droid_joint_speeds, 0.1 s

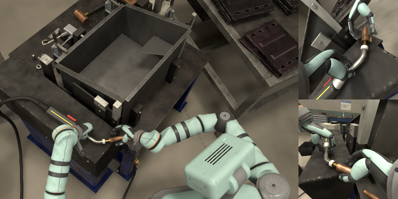R joints 95 12 -85 94 43 -63 145, 446 249 805, -11 65 -75, 98 18 1, 34, tips 13 16 104, 18 63 105, 3 62 105. L joints 17 55 15 113 106 -98 6, 474 365 801, 0 0 -100, -74 67 0, 8, tips 13 -27 104, 18 -48 105, 4 -48 105. Torso joints 138. Camera 36 332 1982, 44 -19 -88, -16 -98 14

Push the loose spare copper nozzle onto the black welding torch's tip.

[0.06, 0.07, 0.00, 0.16, 0.25, -0.36, 0.09, 0.58, 0.000, 0.000, 0.000, 0.000, 0.000, 0.000, 0.000, 0.000, 0.000, 0.00, 0.00, 0.00, 0.00, 0.00, 0.00, 0.00, 1.00, 0.000, 0.000, 0.000, 0.000, 0.000, 0.000, 0.000, 0.000, 0.000, 0.000]
